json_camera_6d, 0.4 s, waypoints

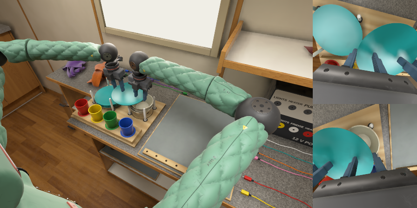R -82 -40 934, -4 70 71, 85 40 -34, 44. L -206 -88 991, 10 75 66, 85 28 -45, 45. Base. Camera 765, -3 -72 -69
{"right": {"position": [-0.082, -0.040, 0.934], "rotation": [0.524, -0.595, 0.610, 0.851, 0.398, -0.343], "gripper": 0.044}, "left": {"position": [-0.206, -0.088, 0.991], "rotation": [0.522, -0.604, 0.603, 0.847, 0.282, -0.451], "gripper": 0.045}, "base": [0.000, 0.000, 0.000]}

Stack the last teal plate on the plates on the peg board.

{"right": {"position": [-0.170, -0.080, 0.984], "rotation": [0.505, -0.608, 0.612, 0.862, 0.394, -0.320], "gripper": 0.044}, "left": {"position": [-0.291, -0.125, 1.036], "rotation": [0.502, -0.610, 0.613, 0.859, 0.268, -0.437], "gripper": 0.044}, "base": [0.000, 0.000, 0.000]}
